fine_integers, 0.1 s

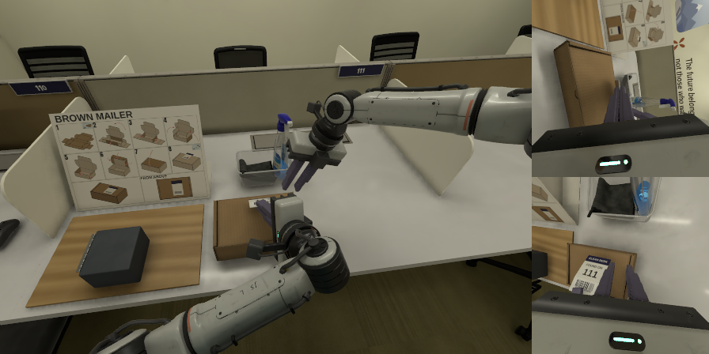R 590 -140 891, 12 31 -94, 1 -95 -31, 27. L 514 -49 909, 84 25 -48, 50 1 87, 0. Base. Camera 151 -11 1366, 71 -9 -70, -13 -99 0
59005,-14038,89087,-28234,66,-1727,2655,51399,-4912,90874,15084,17571,11484,29,0,0,0

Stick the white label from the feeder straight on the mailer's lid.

58999,-14030,89082,-28248,76,-1745,2655,51399,-4912,89974,15085,17569,11485,0,-1,1,0
